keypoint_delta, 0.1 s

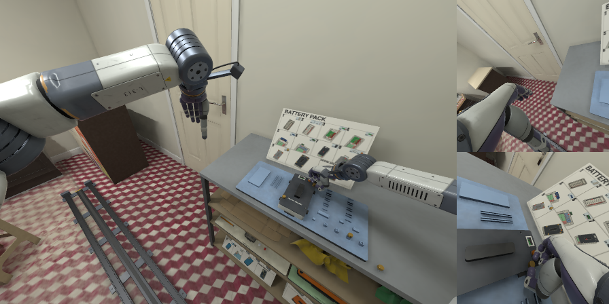R 387 521 469, -1 100 0, -19 0 98, 6, tips 18 32 106, 18 62 108, 7 44 74, -10 40 66, -21 39 59. L -83 219 446, 0 100 0, 23 0 -97, 96, tips 15 12 123, 21 -106 124, 4 -106 125, -13 -107 122, -28 -104 102. Base. Camera 560, 0 58 81, 100 0 0

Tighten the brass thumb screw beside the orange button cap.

R500501500500499505501499496t500501500i501496500m500500500r500500500l501500499 L500500500
